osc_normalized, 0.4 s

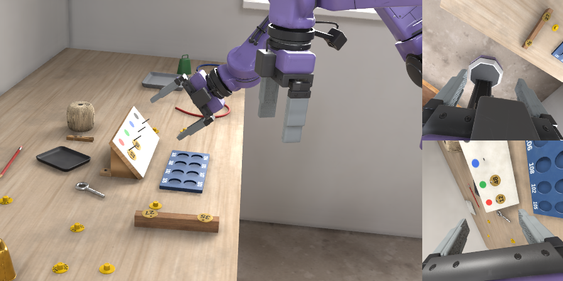R 618 -409 156, 72 -26 -64, -56 33 -76, 94. L 525 -20 298, 0 0 -100, 0 -100 0, 94. Camera 861 707 603, -27 -87 -40, -96 26 8

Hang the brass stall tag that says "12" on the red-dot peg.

done
